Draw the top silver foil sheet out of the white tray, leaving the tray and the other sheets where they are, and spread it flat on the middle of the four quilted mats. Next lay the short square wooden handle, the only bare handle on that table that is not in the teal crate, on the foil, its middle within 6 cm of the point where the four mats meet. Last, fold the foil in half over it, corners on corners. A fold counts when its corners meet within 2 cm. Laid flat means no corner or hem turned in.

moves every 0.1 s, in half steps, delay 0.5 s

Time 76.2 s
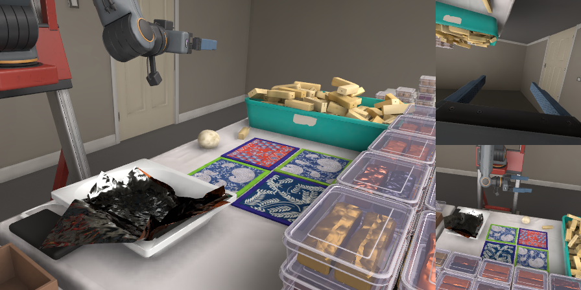C519 R480513490534508594406498534128e410416451

hold
R501502485496502499500
R505504461491508495494
R511506432486514491500
R515510408481520487490
R513512395476522485500
R510510391473522486485
R506512392472522488500
R500514392472520488496
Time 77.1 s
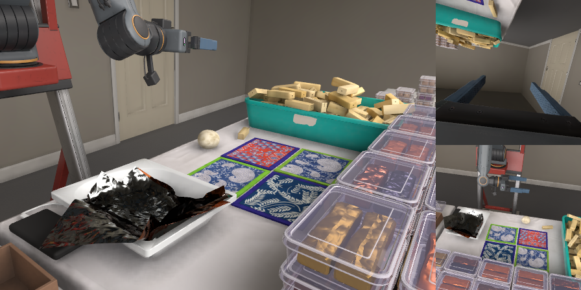C519 R481513484538511592407502538128e409416450

R493514392472520490500
R488514394472520490495
R480514398469520491500
R474514398468520493494
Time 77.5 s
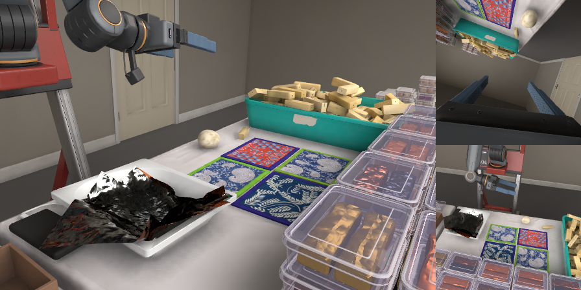C519 R484516461554522581416520550113e401414445

R467516400468518493500
R461520400468518495494
R454520401467518497500
R447520403467516497494
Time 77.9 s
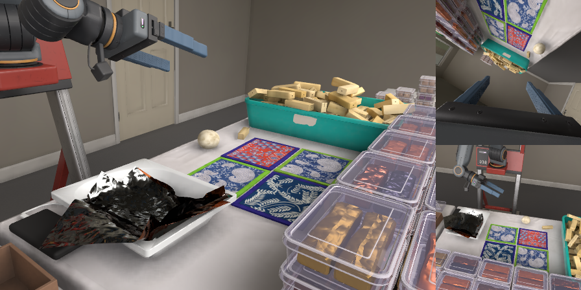C519 R482519436567533566426538556104e394413441

R443524408469514498500
R437526413468514500493
R433528418468514500500
R430530423468514500492
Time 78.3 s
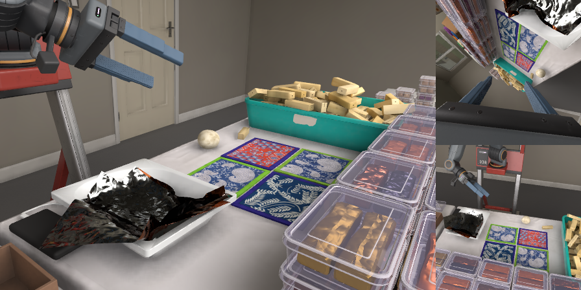C519 R474523414577543547436555554092e386411439

R426536428468512500500
R424540433470510500491
R425548436470510500500
R427556443468508500489
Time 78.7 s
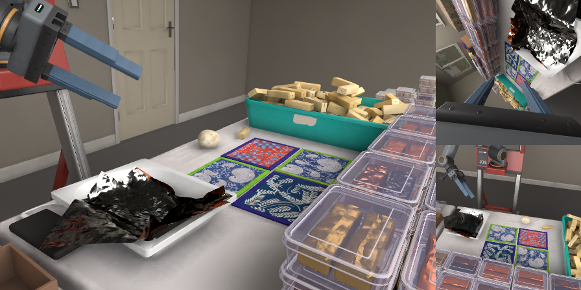C519 R460528393582550527443569545079e379410437

R436568452468506500500
R448580461467502497495
R465578473471500498500
R482564485477498498500
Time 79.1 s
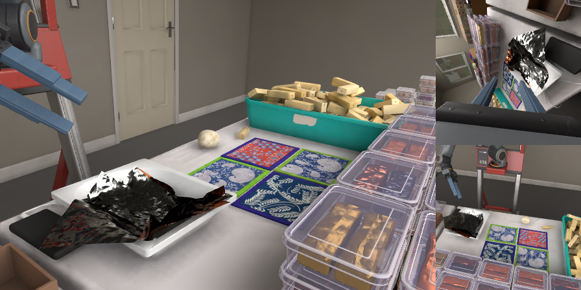C519 R443536377584553508447579532062e372411433

R496538494485498499500
R499516497
hold
hold
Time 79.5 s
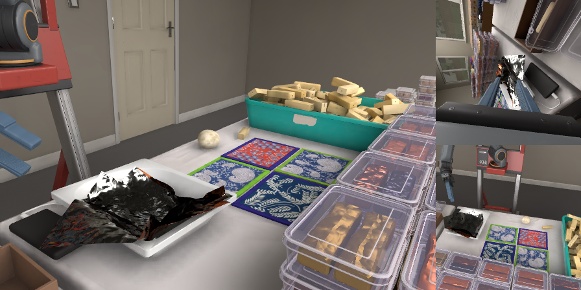C519 R430552367586551493450585514046e367419420

hold
hold
R509512499
R520526496
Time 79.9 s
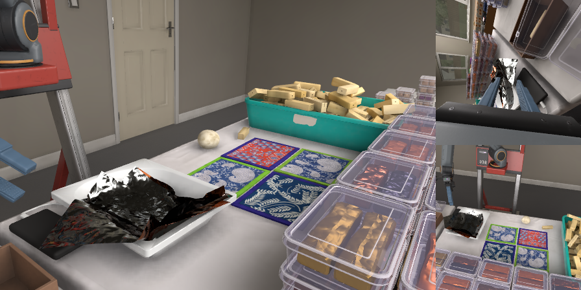C519 R429559366586550490451587506046e365425412

R532540494
R539548492500500500497
R543544492
R544530494
R542516494
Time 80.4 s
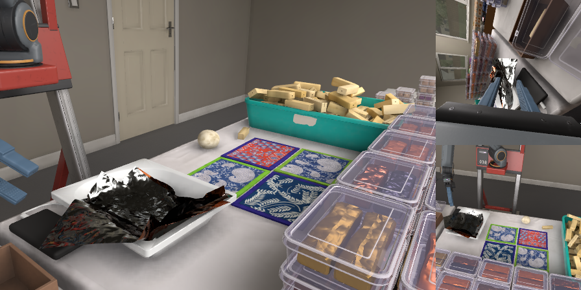C519 R430561366586550490450587506046e366426411

R538508494
R525502496500500500497
R511500500
R504500501500500500497
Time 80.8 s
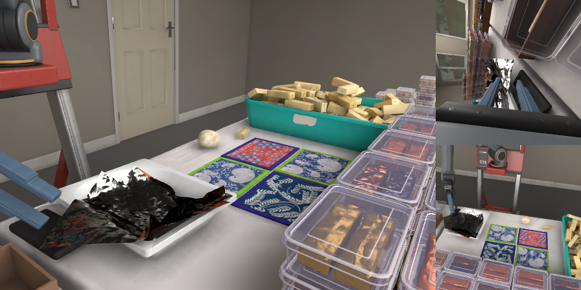C519 R439570364586550490450587506046e372433404

R504500501
R502498501500500500497
R500498500
R500500500500500500497
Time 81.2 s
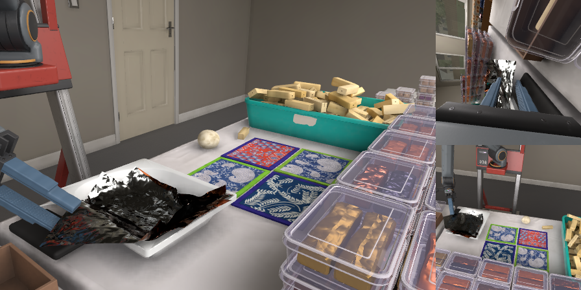C519 R446572363586550490450587506040e378436402

hold
R500500500500500500497
hold
R500500500500500500497
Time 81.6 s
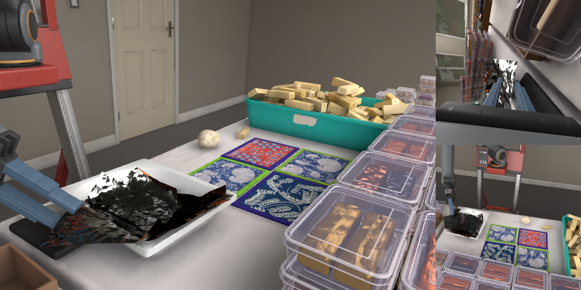C519 R447572364586550490450587506034e379436403

hold
R500500500500500500497
hold
R500500500500500500497
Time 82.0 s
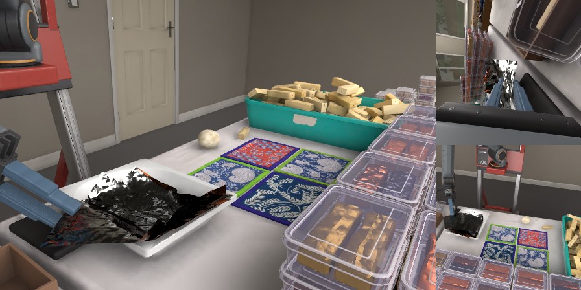C519 R447572363586550490450587506028e379436403

hold
R500500500500500500497
hold
R500500500500500500497
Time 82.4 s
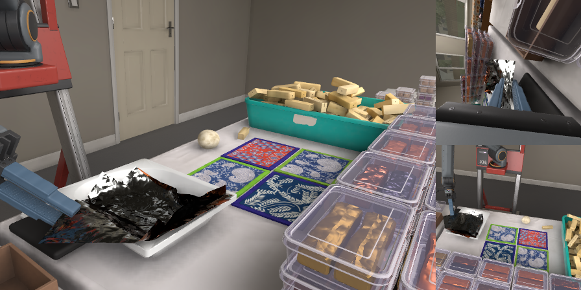C519 R447572363586550490450587506022e379436403

hold
R500498500500500500497
hold
R500500500500500500497
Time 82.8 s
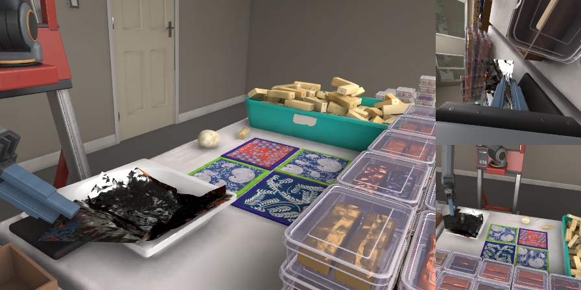C519 R447572363586550490450587506016e379436403

hold
R500500500500500500497
hold
hold
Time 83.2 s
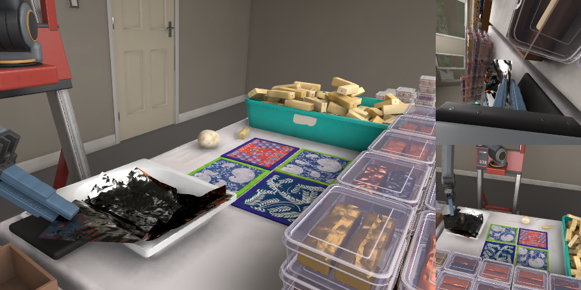C519 R447572363586550490450587506010e378436403

hold
hold
R499484502500500500507
R499466502
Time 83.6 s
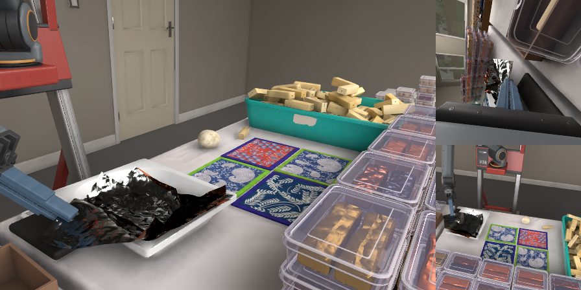C519 R447572363586550490450587506002e378436403

R499448502
R499434502
R500424506503500499500
R502422513508500496500
R504416525515500494500
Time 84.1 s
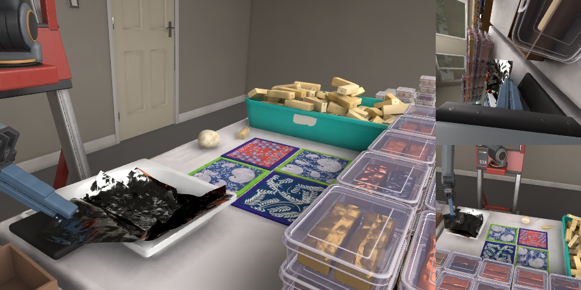C519 R446569364586550490450587506002e378435404

R505410534522500493500
R508410543526498492500
R515414550529496491500
R530426555526490492500
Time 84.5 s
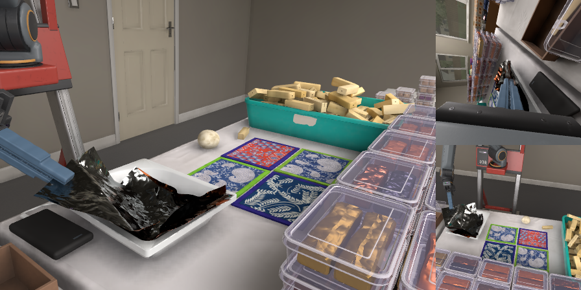C519 R446555365586550490451587508002e376424414

R542444557521484495500
R552464558515482494500
R562478560510478495500
R574492560506474496500
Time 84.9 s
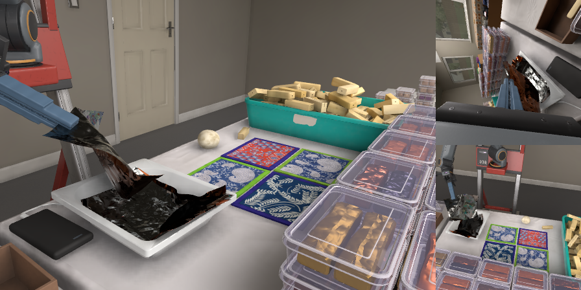C519 R448535373588547498455586522002e373414428

R580502562503470497500
R582506562503468497500
R584506563501470496500
R583506565501470498500
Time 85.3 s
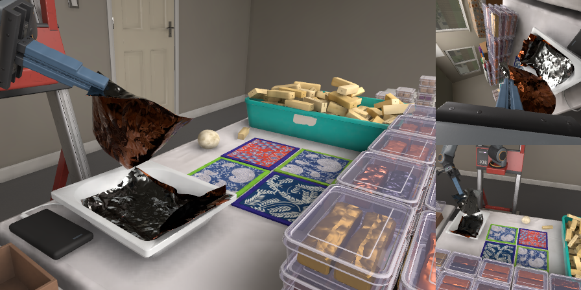C519 R458524386589543515455584529002e374410437

R584506563501470498500
R585506561501468496500
R582506562501468496500
R580506562501470498500
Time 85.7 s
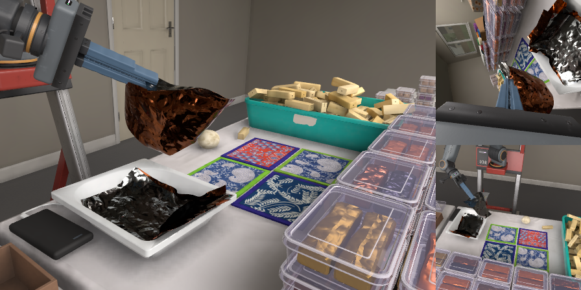C519 R476524399584541536450584521002e384413434

R580506562501470498500
R582506562501470496500
R583506561501470496500
R581506560501470496500
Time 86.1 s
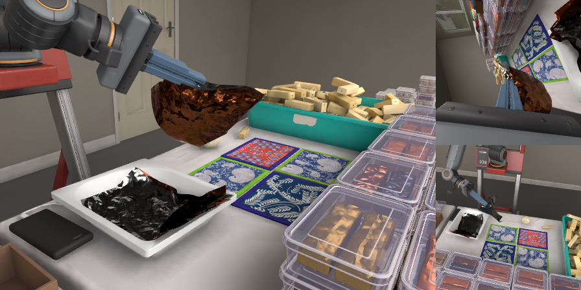C519 R495526414573539556448585509002e397419431

R581506560503470499500
R579506559503470499500
R577506559501472496500
R569510556501474496500
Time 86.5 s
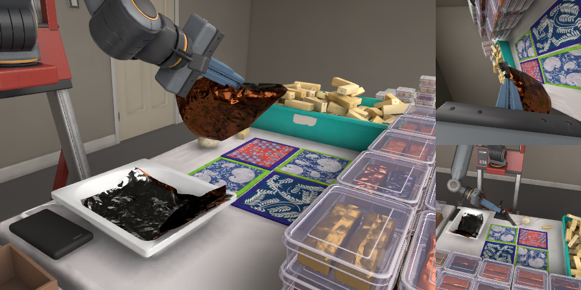C519 R513527428558538572449586497002e413427430

R556514551501476498500
R527522539503484499500
R496530528501492498500
R483530519501498498500
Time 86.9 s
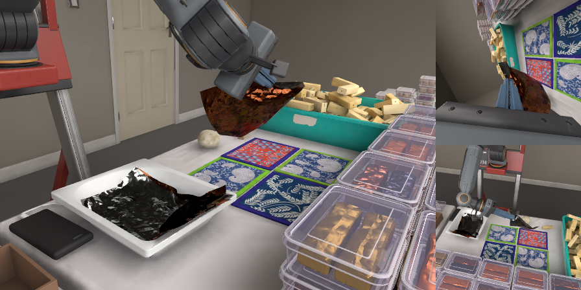C519 R531529441540537584451586485002e429441431

R481524512
R486512504
hold
hold
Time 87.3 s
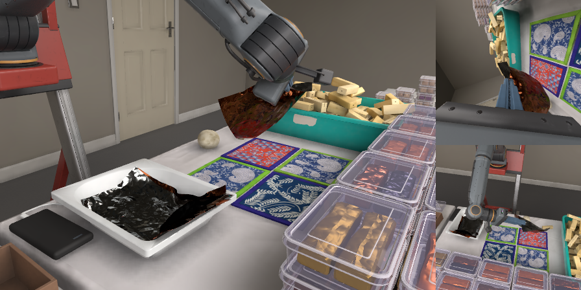C519 R540533452526535590455587479002e442455434

hold
hold
hold
R500500500
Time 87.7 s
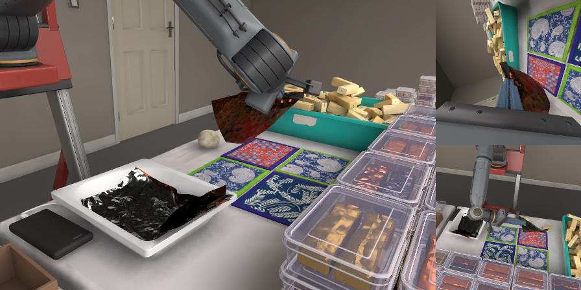C519 R537537454526535590456587479002e442454434

hold
hold
hold
hold
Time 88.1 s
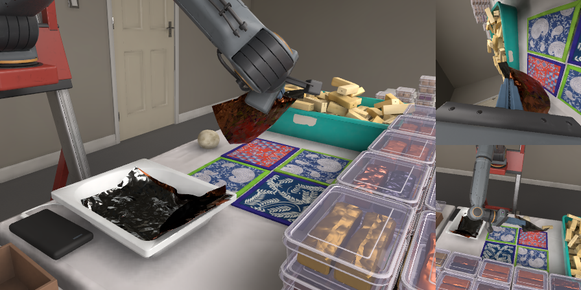C519 R537537454526535590456587479002e442454434

hold
R500500500
hold
hold
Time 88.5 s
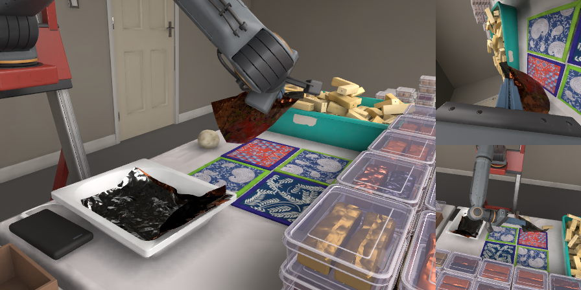C519 R537537454526535590456587479002e442454434

hold
R503514491
R507530479
R511546468
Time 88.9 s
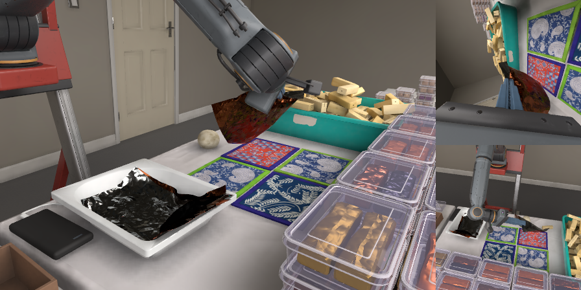C519 R537537454526535590456587479002e442454434

R514556460499500497500
R515562457496500494500
R513558456493500491500
R513554456489500488500
